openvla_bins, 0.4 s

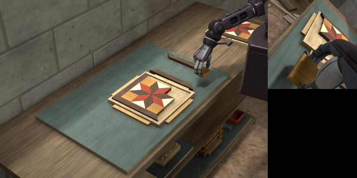R 312 -85 1814, 2 80 60, -70 44 -57, 51, tips 13 7 104, 20 71 105, 6 71 105, -8 33 49, -18 34 44. Base. Camera 1924, -1 -80 -60

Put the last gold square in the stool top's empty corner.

67 159 93 128 118 121 116 128 128 128 128 128 128 128 128 128 127 129 127 128 128 128 128 128 128
